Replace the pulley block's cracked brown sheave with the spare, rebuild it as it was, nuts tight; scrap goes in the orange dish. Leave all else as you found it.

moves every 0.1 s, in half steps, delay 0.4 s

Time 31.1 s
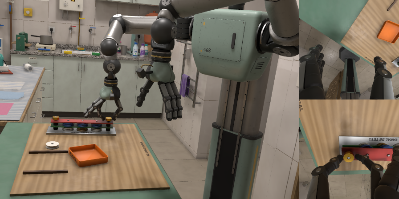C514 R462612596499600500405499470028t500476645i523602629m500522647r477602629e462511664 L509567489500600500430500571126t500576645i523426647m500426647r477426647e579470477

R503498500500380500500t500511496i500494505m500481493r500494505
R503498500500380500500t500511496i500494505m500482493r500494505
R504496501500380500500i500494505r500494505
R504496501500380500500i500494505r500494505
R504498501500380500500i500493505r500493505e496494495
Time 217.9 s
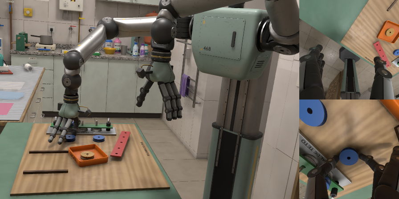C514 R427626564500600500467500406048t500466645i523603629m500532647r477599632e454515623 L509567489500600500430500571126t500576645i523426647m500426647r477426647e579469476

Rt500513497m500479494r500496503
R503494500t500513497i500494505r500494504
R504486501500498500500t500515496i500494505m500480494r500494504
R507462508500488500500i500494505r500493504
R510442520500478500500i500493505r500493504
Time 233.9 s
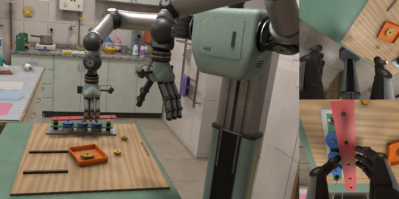C514 R443608581501600500526500404035t500470645i523524646m500523647r477523647e456505647 L509567489500600500430500571126t500576645i523426647m500426647r477426647e579469477

R500498523e503494512
R496498545502498501500
R495498546
R498498536
R501496518
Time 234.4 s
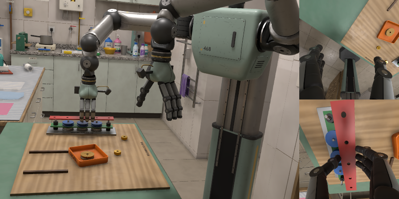C514 R441609582500600500518500402035t500470645i523524646m500523647r477523647e456506648 L509567489500600500430500571126t500576645i523426647m500426647r477426647e579469477

hold
hold
hold
R502498501500502500500
hold
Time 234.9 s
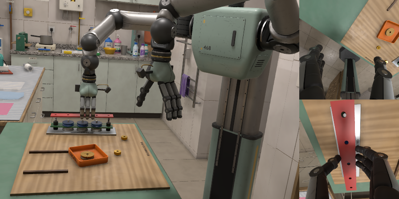C514 R439609591500600500519500402035t500470645i523524646m500523647r477523647e458505656 L509566490500600500430500571126t500576645i523426647m500426647r477426647e578469476

R502500501500502500500
R503504500
R503506500
R503508500
R503508500
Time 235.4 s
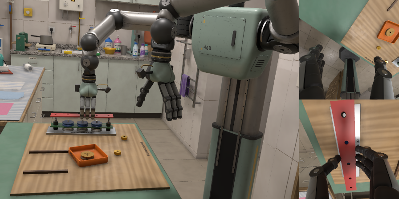C514 R439609591500600500518500402035t500470645i523524646m500523647r477523647e458505656 L509567489500600500430500571126t500576645i523426647m500426647r477426647e578469476

R504508501
R503498500
R502496501
hold
R504498501
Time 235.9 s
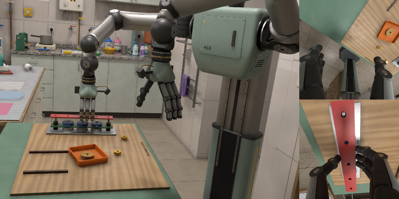C514 R439611591500600500518500402035t500470645i523523646m500523647r477523646e458506655 L509567489500600500430500571126t500576645i523426647m500426647r477426647e578469476

hold
hold
hold
R503500500
R503502500
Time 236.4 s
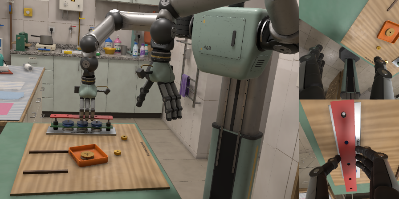C514 R439611591500600500518500402035t500470645i523523646m500523647r477523646e458506655 L509567489500600500430500571126t500576645i523426647m500426647r477426647e578469476

R503504500
hold
hold
R502502501
R502498501
hold
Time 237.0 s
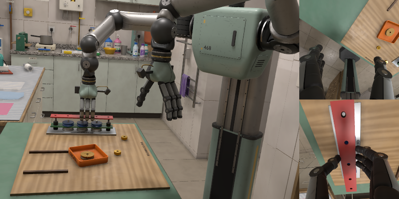C514 R439611591500600500518500402035t500470645i523523646m500523647r477523646e458506655 L509566489500600500430500571126t500576645i523426647m500426647r477426647e578469476

hold
R506498502
hold
R503500500
R501502498
R503502500
R503500500
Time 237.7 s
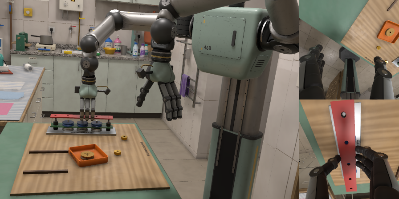C514 R439611591500600500518500402035t500470645i523523646m500523647r477523646e458506655 L509567489500600500430500571126t500576645i523426647m500426647r477426647e578469476

R503500500
R503502500
R503504500
R502504501
R502504501
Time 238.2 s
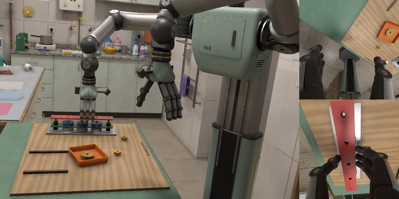C514 R439612591500600500518500402035t500470645i523523646m500523647r477523646e458506655 L509567489500600500430500571126t500576645i523426647m500426647r477426647e578469476

R503504500500500500500
R503504500
R503504500501500498500
R503504500
R503504500
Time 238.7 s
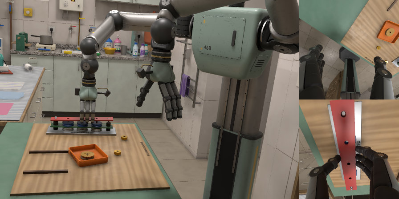C514 R439613591500600500518500402035t500470645i523523646m500523647r477524646e458507655 L509567489500600500430500571126t500576645i523426647m500426647r477426647e578469476

R503504500498500499500
hold
R502502501
R503504502
hold
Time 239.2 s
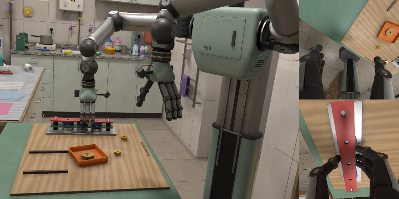C514 R439615591501600501518501402035t500470645i523523646m500523647r477523646e457507653 L509567489500600500430500571126t500576645i523426647m500426647r477426647e578469476

R503504502
R503504502500500500500
R503504502499500502500
R503506502498500503500
hold
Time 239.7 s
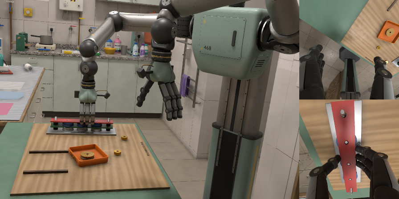C514 R439616591501600500518500402035t500470645i523523646m500523647r477524646e458508654 L509567489500600500430500571126t500576645i523426647m500426647r477426647e578469476

R503504502497498500500
R503504502497498500500
R501498498502502501500
R501498498503502500500
hold
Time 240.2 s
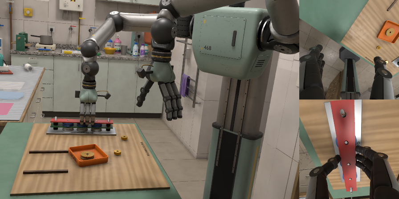C514 R439616591500600498518498402035t500470645i523523646m500523647r477523646e458508655 L509566489500600500430500571126t500576645i523426647m500426647r477426647e578469477

hold
hold
R503498500502500501500
R503498500504500501500
R501496498506500499500
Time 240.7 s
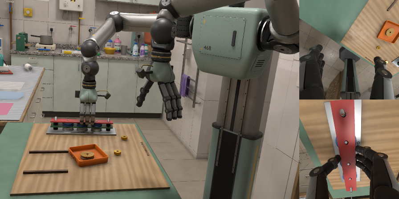C514 R439616591500600497518498402035t500470645i523523646m500523647r477523646e458508656 L509567489500600500430500571126t500576645i523426647m500426647r477426647e578469477

hold
hold
hold
Rt500511498i500497500m500494499r500497500
Rt500499503i500509503m500505503r500510503
Rt500479505i500539503m500526504r500539504
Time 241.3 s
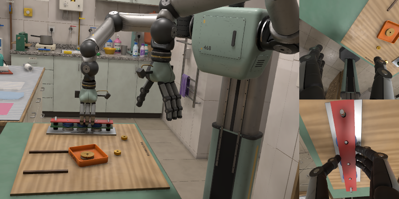C514 R439616591500600500518500402035t500470645i523523646m500523647r477523646e458508654 L509567489500600500430500571126t500576645i523426647m500426647r477426647e578469476

Rt500461502i500565491m500536503r500565491
R503500500t500457498i500562485m500541498r500561485
Rt500471496i500540484
Rt500483495i500519489m500518495r500519489
Ri500511492m500509497r500511492
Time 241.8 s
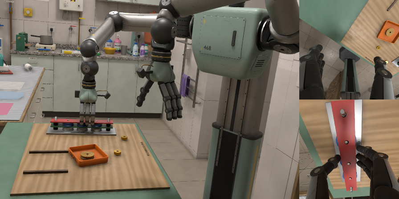C514 R439616591500600500518500402045t500467648i523534650m500529650r477534650e458508654 L509566489500600500430500571126t500576645i523426647m500426647r477426647e578469476

Ri500508493r500508493
R504492501t500500499m500498500r500506495
R504480501t500505499m500493500
R510470497500492500500t500508499m500490500
R523470493500476500500t500510500m500489500
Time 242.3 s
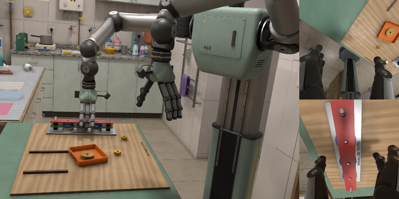C514 R439616591500600500518500402126t500427646i523597634m500572647r477597634e458508654 L509567489500600500430500571126t500576645i523426647m500426647r477426647e578469476

R540478488500456500500t500510500m500490500
R557486481500438500500t500509500m500489500
R570492478501428498500t500507500m500489500
R574496476501422498500t500506500m500489500e491492476
R575498474500422500500t500506500m500489500e490492467
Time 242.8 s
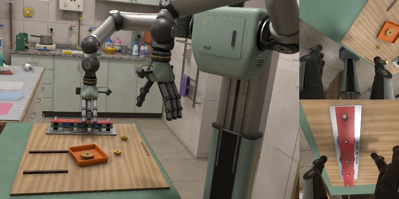C514 R441611590500600500526500403112t500433645i523602629m500563647r477603629e458506655 L509567489500600500430500571126t500576645i523426647m500426647r477426647e578469476

R577498476500424500500t500507500m500489500
R575500477500424500500t500508500m500489500
R573502478500424500500t500509500m500488500
R571508476500426500500t500509500m500488500
R567520478501424498500t500509499m500489499e491506440
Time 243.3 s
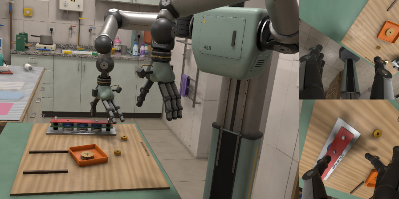C514 R459609584500600500580500440086t500443646i523602629m500547647r477603629e457505651 L509567489500600500430500571126t500576645i523426647m500426647r477426647e578469476

R555530484501424498500t500509499m500495499e491508446 Le495502504
R536536490500424500500t500509500m500496500e495514461
R522538494500428500500t500509500e497518470
R511532499500440500500t500510500e497512480
R506522499500458500500t500504500m500499500e499510489
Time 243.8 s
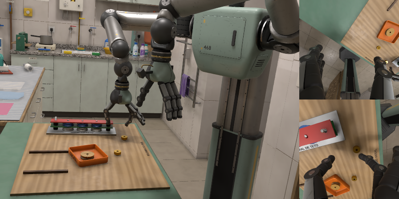C514 R478612578500600500600500508059t500454646i523602629m500531647r477603629e454506639 L509567489500600500430500571126t500576645i523426647m500426647r477426647e578469476

R503510500500478500500t500503499i500500501m500493498r500498501e499506494
R503502500t500502500m500499500r500500501
Rt500505500
Rt500505500i500499500
R503502502t500505500m500499500r500501500
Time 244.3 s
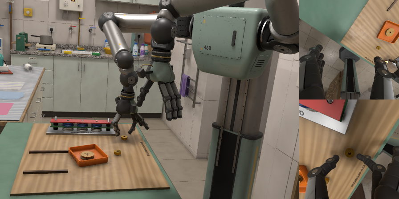C514 R483621577500600500578500562044t500466645i523602629m500527647r477603629e453510632 L509566489500600500430500571126t500576645i523426647m500426647r477426647e578468477

R504514505500502500500t500505500m500495500
R504522505t500505500
R505518504t500505500m500495500
R502508501t500505500m500495500
Rt500505500m500495500
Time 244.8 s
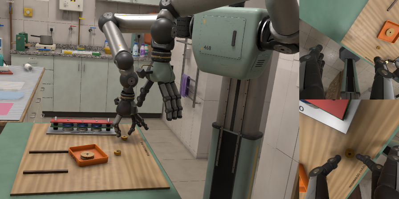C514 R483622577500600500576500564037t500470645i523600631m500525647r477603629e453510632 L509567489500600500430500571126t500576645i523426647m500426647r477426647e578469477

Rt500505500m500498500
R504498501t500503499i500504496m500495498r500501499
Rt500506498i500502499m500489496r500499501
Rt500510496i500498502m500483493r500495504
Ri500495504r500493506
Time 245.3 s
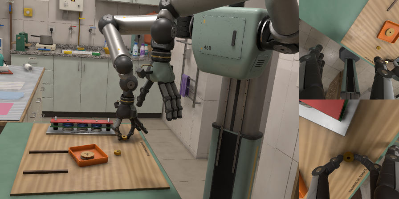C514 R483626577500600500577500564025t500476645i523598633m500519647r477601631e453512632 L509567489500600500430500571126t500576645i523426647m500426647r477426647e578468477

Rt500511496i500493505m500483494r500492506
R503496500i500493505r500494505
R503492500r500494504
R503484500499492502500t500510497i500494504r500494504
R500470503499468502500
R495454506500440500500r500496503
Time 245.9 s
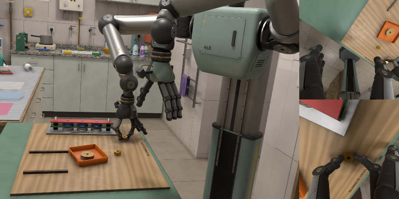C514 R483626577500600500577500564022t500478645i523594636m500518646r477595636e453512632 L509567489500600500430500571126t500576645i523426647m500426647r477426647e578469477

R487444513501416498500e501460526
R478444526501404498500e504460541
R468452536500400500500i500499500r500502499e509470557
R460462542500398500500e514478564
R456472544500398500500e517484566
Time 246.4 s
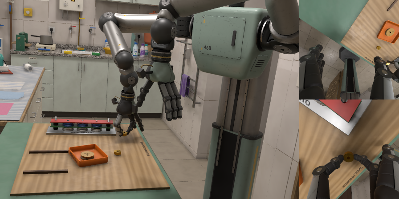C514 R483620578500600500560500580022t500478645i523587641m500518646r477587641e453509634 L509567489500600500430500571126t500576645i523426647m500426647r477426647e578468477

R456480544500398500500i500497502e520502566
R457484543500396500500i500495502e521510564
R462490536500402500500
R471496528500418500500
R480502520502442501500i500497501
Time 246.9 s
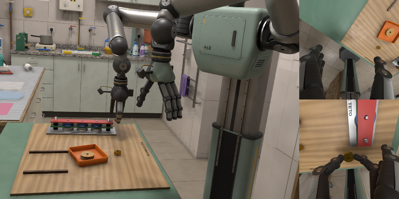C514 R472608588500600500472500596022t500478645i523585642m500518646r477587641e457501651 L509567489500600500430500571126t500576645i523426647m500426647r477426647e578469477

R493506510502470501500
R500506503
hold
hold
hold
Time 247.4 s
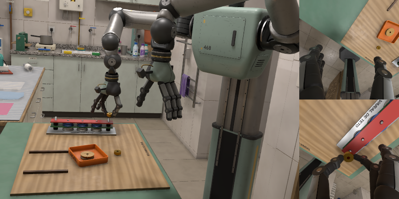C514 R462607597500600500412500548022t500478645i523579644m500518646r477587641e461503663 L509567489500600500430500571126t500576645i523426647m500426647r477426647e578469477

R503498500499494502500
R501498498499482502500
R500500500500478500500
R502502501500486500500
R504504501
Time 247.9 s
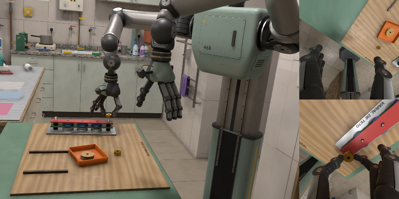C514 R462608597500600500410500544022t500478645i523578645m500518646r477587641e461503663 L509567489500600500430500571126t500576645i523426647m500426647r477426647e578469477

R505504504
R505504504
R503506502
R502506501
R503506500t500509497m500486495
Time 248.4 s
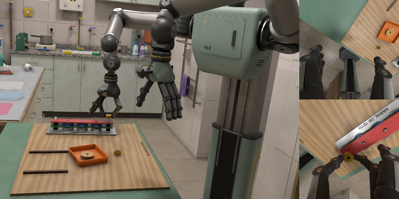C514 R462609597500600500406500533022t500478645i523578645m500518646r477587641e461503663 L509567489500600500430500571126t500576645i523426647m500426647r477426647e578469477

R503508500t500508498m500488496
R503508500t500507498m500489496
R503504500t500504499i500501500m500493498
R503498500t500506498i500502499m500492497r500503498
Rm500491497r500502498
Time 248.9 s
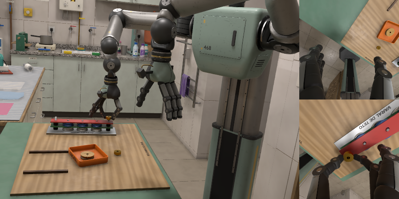C514 R462611597500600500406500533022t500478645i523578645m500518646r477587641e461504663 L509567489500600500430500571126t500576645i523426647m500426647r477426647e578469477

R502498501i500499500
Rr500501499
Rt500507498
hold
R503498500500504500500t500505499i500501500m500494499
R502498501500526500500i500503499r500505496
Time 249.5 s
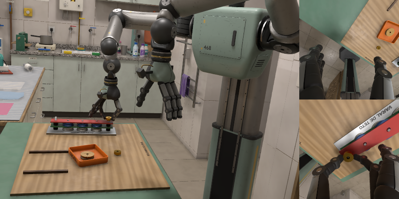C514 R462612597500600500406500533022t500477645i523579644m500517646r477587642e461504663 L509567489500600500430500571126t500576645i523426647m500426647r477426647e578469477

R502498501500552500500i500504498m500494498r500506496
R504498501500580500500i500504498
R504498501500602500500t500507498m500493498
R502500501500612500500t500508497i500499500m500491497r500504497
R502498501500612500500t500510497i500497501m500489496r500502498e496498495
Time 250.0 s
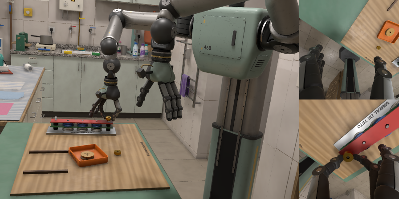C514 R462612597500600500411500545023t500477645i523580644m500517646r477585642e461504663 L509567489500600500430500571126t500576645i523426647m500426647r477426647e578469477

R502498501500612500500t500511497i500497502m500488496r500502499
R502498501500614500500t500512496i500498502m500487495
R502498501502614501500i500498501m500486495r500503498
R500500503502612501500t500512496i500498501
R500498503500614500500e498500496
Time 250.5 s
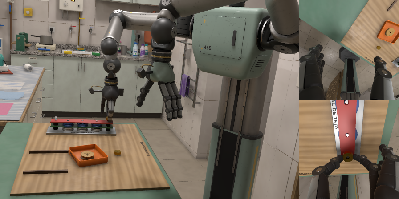C514 R463612597500600500486500599022t500476645i523580643m500516646r477586642e461505663 L509566489500600500430500571126t500576645i523426647m500426647r477426647e578468477

R500498503500614500500
R500498503500612500500
R500498503502614501500
R500498503502612501500e496502495
R502498504500612500500
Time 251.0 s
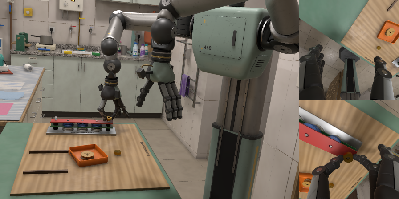C514 R463612597500600499579500561021t500477645i523578645m500517646r477586642e462506663 L509567489500600500430500571126t500576645i523426647m500426647r477426647e578468477

R502498504500614500500
R502498504500612500500m500484494e496496495
R502498504500612500500
R502498504500614500500
R502498504501612498500
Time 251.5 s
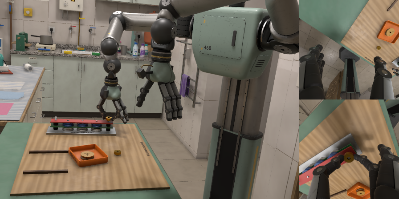C514 R463612596500600499592500461021t500479644i523578645m500518647r477586642e462507664 L509567489500600500430500571126t500576645i523426647m500426647r477426647e578469477

R502498504501612498500
R502498504502614501500
R502498504502612501500e496500495
R502498504500614500500
R502498504500614500500
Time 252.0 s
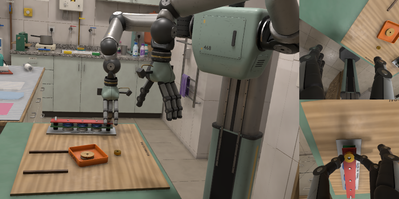C514 R462612596500600499512499401021t500480644i523578645m500519647r477586642e462508664 L509567489500600500430500571126t500576645i523426647m500426647r477426647e578468477

R502498504500612500500
R502498504501606498500e496496495
R502498504501570498500
R502498504500528500500
R502498504
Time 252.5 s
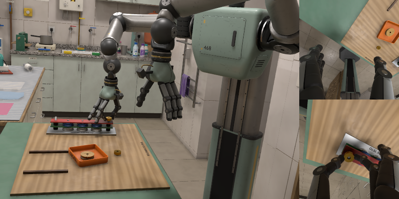C514 R462612596500600499419499441021t500479644i523578645m500518647r477586642e462509664 L509567489500600500430500571126t500576645i523426647m500426647r477426647e578469477

hold
R503498500500500500500
hold
hold
hold
hold
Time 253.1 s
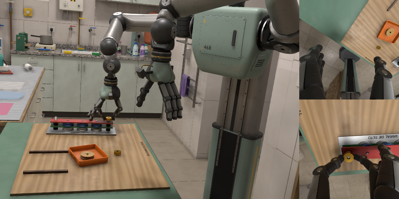C514 R462612597500600499402500479021t500479644i523578645m500518647r477586642e462508664 L509567489500600500430500571126t500576645i523426647m500426647r477426647e578468477

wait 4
R503498502500498500500t500505499m500492497r500501499
R503498502502488501500t500501500m500499500r500501500
R504498501502450501500t500499500m500501500
R504498501500412500500r500501499
R504498498500394500500t500499500m500501500
